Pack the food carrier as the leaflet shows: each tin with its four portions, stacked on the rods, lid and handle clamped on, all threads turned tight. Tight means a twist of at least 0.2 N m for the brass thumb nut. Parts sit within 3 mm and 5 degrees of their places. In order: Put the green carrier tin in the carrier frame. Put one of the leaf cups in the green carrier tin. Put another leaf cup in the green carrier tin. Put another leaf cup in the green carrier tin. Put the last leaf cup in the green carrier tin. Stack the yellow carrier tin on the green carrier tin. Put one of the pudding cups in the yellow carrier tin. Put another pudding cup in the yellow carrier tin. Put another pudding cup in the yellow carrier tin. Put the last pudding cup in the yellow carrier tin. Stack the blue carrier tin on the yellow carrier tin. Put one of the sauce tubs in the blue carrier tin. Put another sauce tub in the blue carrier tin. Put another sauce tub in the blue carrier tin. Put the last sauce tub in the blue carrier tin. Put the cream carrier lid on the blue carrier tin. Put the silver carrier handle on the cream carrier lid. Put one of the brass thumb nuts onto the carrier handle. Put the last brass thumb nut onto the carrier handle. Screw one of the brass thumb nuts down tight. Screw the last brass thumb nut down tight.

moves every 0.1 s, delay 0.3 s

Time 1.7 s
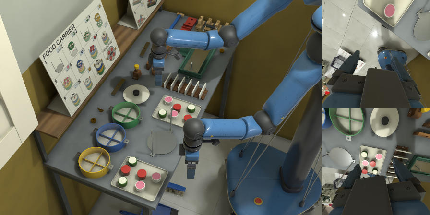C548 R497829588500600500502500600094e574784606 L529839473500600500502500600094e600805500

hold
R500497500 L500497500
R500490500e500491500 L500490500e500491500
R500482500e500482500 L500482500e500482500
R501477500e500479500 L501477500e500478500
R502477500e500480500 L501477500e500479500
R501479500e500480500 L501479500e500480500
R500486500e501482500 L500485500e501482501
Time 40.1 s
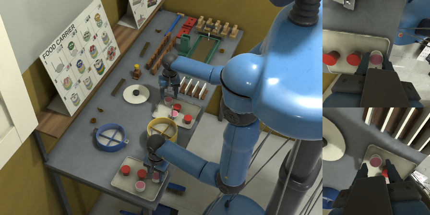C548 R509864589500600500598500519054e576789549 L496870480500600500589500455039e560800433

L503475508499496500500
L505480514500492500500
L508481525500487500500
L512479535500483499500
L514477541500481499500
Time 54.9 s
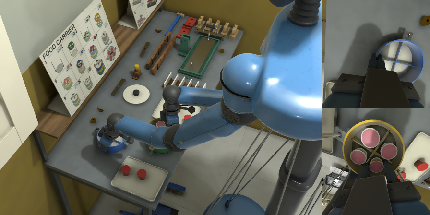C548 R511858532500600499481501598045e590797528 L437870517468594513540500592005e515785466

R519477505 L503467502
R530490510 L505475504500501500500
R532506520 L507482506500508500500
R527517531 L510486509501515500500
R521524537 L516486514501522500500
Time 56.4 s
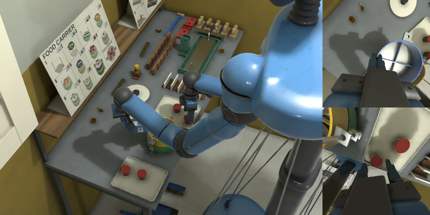C548 R532864560500600499481501598054e606799530 L461839536495594534599499516005e524790463

L522490508500523499500
L518493503500515499500
L516495498500507499500
L521497490
L525499485500501500500
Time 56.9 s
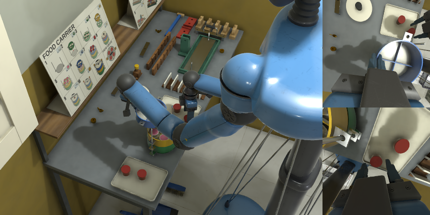C548 R532864560500600500481500598054e606799530 L476832545515594531591499459005e523787469

L519503488
L510505493
R500500500 L504504498
L500502500499500499500
hold
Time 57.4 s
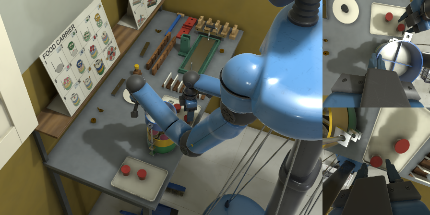C548 R532864560500600500481500598054e606799530 L487831540517594530588499453005e530791464

hold
hold
hold
L502498499
hold
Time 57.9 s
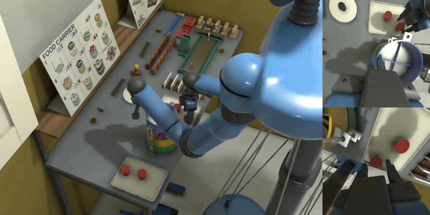C548 R532864560500600500481500598054e606799530 L488833540518594529588498452005e530792464

hold
hold
R501499499 L501500500
L501501500
L501503500
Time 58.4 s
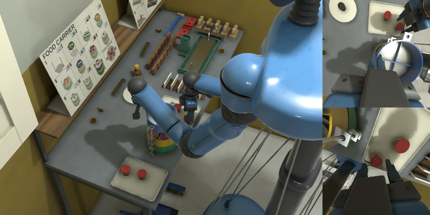C548 R532864560500600500481500598054e606799530 L488832539518594530588498453005e530792464

R500500500 L501506500
R500503500 L500510500
R499506501 L500513499
R499507500 L500513499
R500507500 L500511500
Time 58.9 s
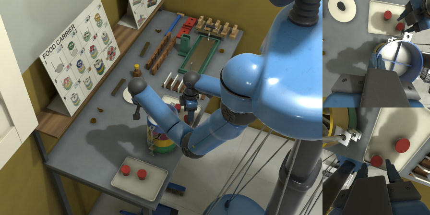C548 R532864560500600500481500598054e606800530 L488834539518594530588498453005e531792464

R501507500 L500512500
R500507500 L501515499
R500506500 L501513499
R500506500500500500482 L500509500500500500510
L500504500
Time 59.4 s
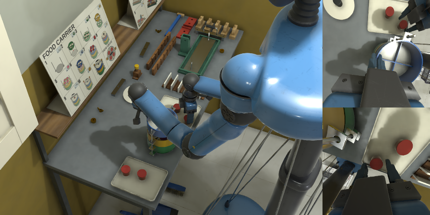C548 R532868560500600500481500598054e605799530 L488842540518594530588498453005e531792463

hold
R501500499
hold
hold
R500499500500500500497 L500499500
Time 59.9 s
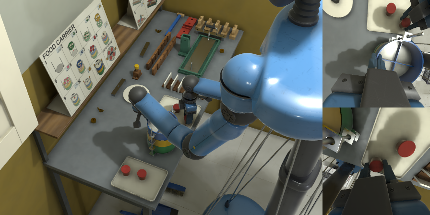C548 R532871560500600500481500598039e605799530 L488846539518594530588498452008e531792463

R500495500 L500494500
R500488500 L499488499500500500538
R498477500 L495482496
R494468500 L488479492499500501500
R482466501 L476487483496500502500
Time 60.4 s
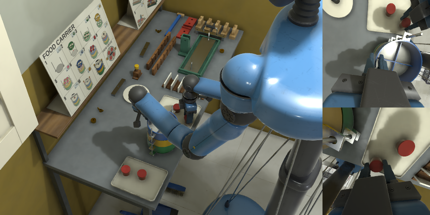C548 R532869560500600500481500598039e605799530 L488845539518594530588498453015e531792463

R470467501 L467497474494500503500
R462469501 L470507466494499504500
R459470502 L478514460493499505500
R459470501 L492519456493500505500
R461469500 L504522455493499504500
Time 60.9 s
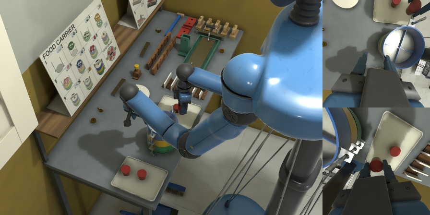C548 R522852560499600500481500598039e599799532 L477838530514596524588498453053e527791463

R465470496 L509524455493499504500
R471473490 L510524455494500504500
R488481477 L509524456494499504500
R506489465 L508524457493499504500
R518495459 L509521461494500504500
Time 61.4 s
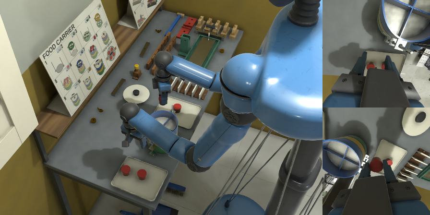C548 R502837560500600500482500598039e578792538 L475849508507599512589499454053e534796452

R524499458 L508518468495500503500
R523500462 L505514480497499502500
R518501470 L502511491
R511505481
R504507491 L499502500
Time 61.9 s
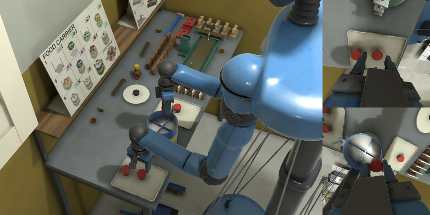C548 R507831539499600500482500598039e582794531 L480862485501600501589500455053e547799442

R501505497 L499500501
hold
hold
hold
R499505500 L500504500
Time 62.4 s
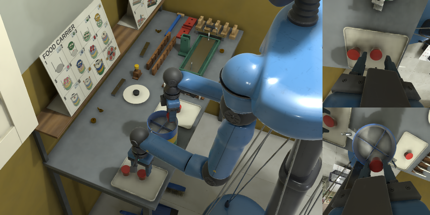C548 R511834532500600500481500598039e588796528 L480865483500600501590500456053e548799441

R499513501 L500508500499501500500
R499522501 L500510500
R499526500 L500509500
R500521500 L500509499
R501514500500500500506 L501508499500500501483
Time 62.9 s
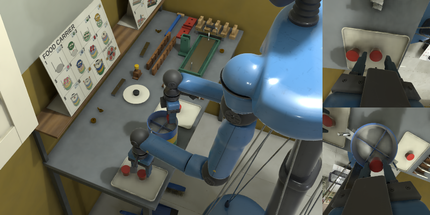C548 R511838532500600500482500598039e588796528 L480867483500600500589500455053e548799441

R501507500 L501505500
hold
hold
hold
L500500500500500500497
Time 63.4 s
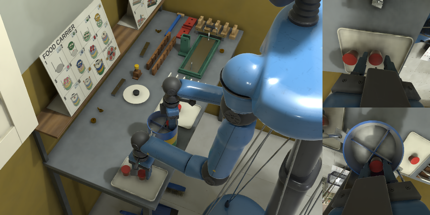C548 R510846532500600500482500598039e590797528 L480871483499600500589501455049e548799441

R500498500 L500499500500500500497
R500493499 L500494499
R500487500 L500487500
R500479501 L500478502
R499473502500500500509 L500471505500499500500
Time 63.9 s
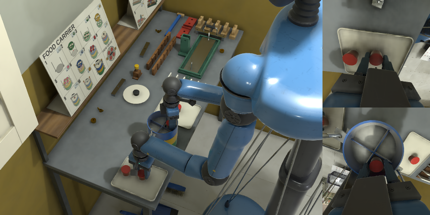C548 R511846532500600500482500598045e590797528 L480871483499600500589501455038e548799441

R496477507500503500500 L499470513500496499500
R493486513500507500500 L497473523500493499500
R487494523500512500500 L496474534500490500500
R482498533500516500500 L495472541500488500500
R481501541500520500500 L495472543500488500500
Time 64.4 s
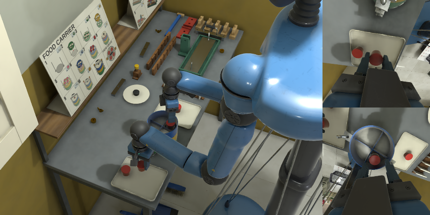C548 R510835533500600500483500599050e587796529 L480858486499600500590501457038e547799442

R484506545500523500500 L496472543500488500500
R496515542500524500500 L497471542500487500500
R510524537500524500500 L500471540501487500500
R521530531501524500500 L512476532501487499500
R527533528501523500500 L525481522500486500500
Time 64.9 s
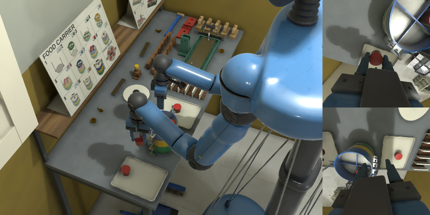C548 R501835552500600499517501599054e577792535 L477843508499600500598501478038e536796454

R529534526501522501500 L538489509500486500500
R528533524501521501500 L546496498501487500500
R524529520500518500500 L544500494500489500500
R518523516500515500500 L535501494500492499500
R511517510501509500500 L522504496500495499500
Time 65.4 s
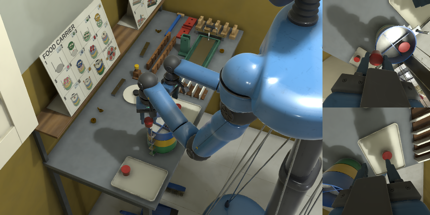C548 R513854572500600500562500579054e585794539 L490832523499600500600501507038e535794462

R504512504501503500500 L510507498500497499500
R501506501500501500500 L503505499
hold
hold
hold
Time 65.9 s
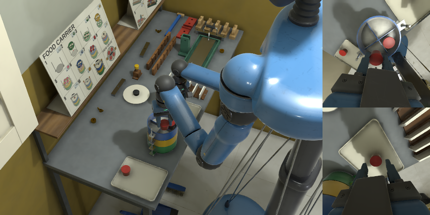C548 R520864578500600500576500565054e590796540 L503833521500600500598500519038e544797456

R500504500 L500506500
R499508500 L500513500
R499509500 L500521500
R499509500 L499525500
R500510500 L500521500
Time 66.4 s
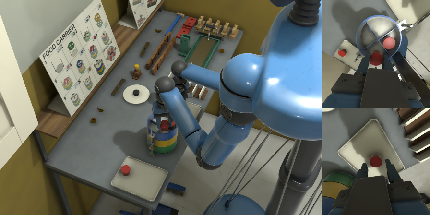C548 R520866578500600500576500565054e589796540 L503836521500600500598500519038e544797455

R500509500500500500483 L500514500500500501506
L501507499
R500501499 L501502499501500500500
L500499500
hold
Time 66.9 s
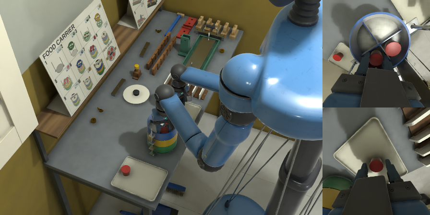C548 R519871578500600500576500565054e588795541 L503846521499600499598501519038e545797454

R501500500500500500497
R500499500500500500497 L500499500
R500494500 L500494500
R500486500 L500486500
R499477499 L501477498
R497469496 L501471493499499500509
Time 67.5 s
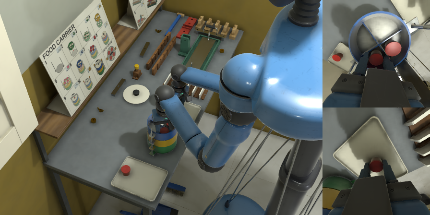C548 R519871578500600500576500565039e588795541 L503846521500600500598500519044e545798453

R491468488500504500500 L502478482499496500500
R485470481500510500500 L501490472500493500500
R479469474500513500500 L491504469500491500500
R475467469500514500500 L480514471500489500500
R473466467500514500500 L469522475500488500500
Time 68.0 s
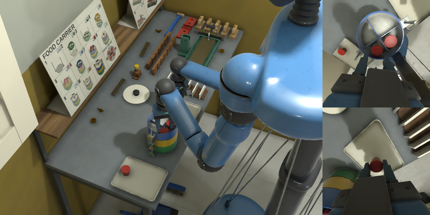C548 R518858575500600500577500563039e589796539 L504835517499600500598501521044e545798452

R473467467499514500500 L461527479500488500500
R476470467499514500500 L458528481499488500500
R481474465500514500500 L458528481499488500500
R490483464500513500500 L459528481500488501500
R499493465499511500500 L459527481500488501500
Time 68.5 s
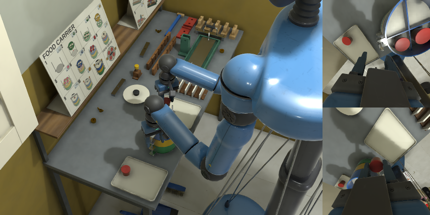C548 R504839558499600500591501541039e581793536 L491843502500600500591500541053e546799446

R502502475499507500500 L463524482500489501500
R502506487 L469521485500491501500
R501505496500501500500 L479517491500494501500
L490512497500497501500
R500500501499500500500 L497506500
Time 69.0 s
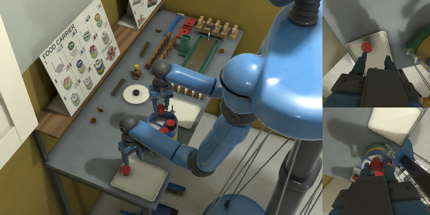C548 R500832540499600500598500520039e577792531 L469859491500600500579500561053e536797448

hold
hold
hold
hold
L500500500
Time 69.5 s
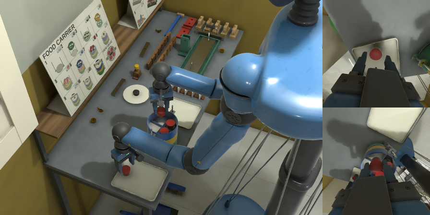C548 R500834539500600500598500519039e578792531 L463864489500600500576500565053e532796449

L500501500
R500500500 L499501501
R500500500
L500499500
hold
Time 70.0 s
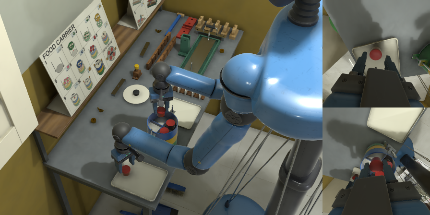C548 R500833539500600500598500519039e578792531 L463865489500600500576500565053e532796449

hold
R500506500 L500504500
R500513500 L500508499
R500521500 L500509499
R500526500 L500509500
R500522500 L500509500
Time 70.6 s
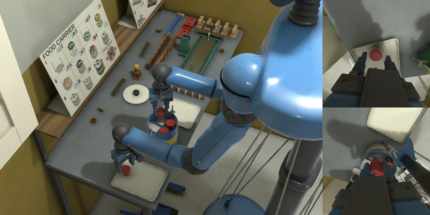C548 R500836539500600500598500519039e578792531 L463866489500600500576500565053e532796450

R500514500501500500506 L500509500500500500483
R501506500
L500501500
hold
R500500500
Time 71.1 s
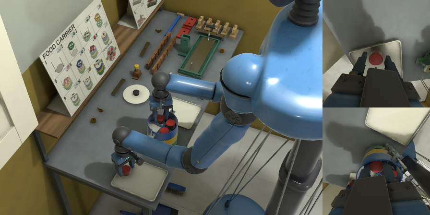C548 R499846540500600501598500519039e579793531 L463871488500600500576500565053e531795450

hold
R500499500 L500499500500500500497
R500493500 L500494499500500500497
R500486500 L500488500
R500478501 L501480501
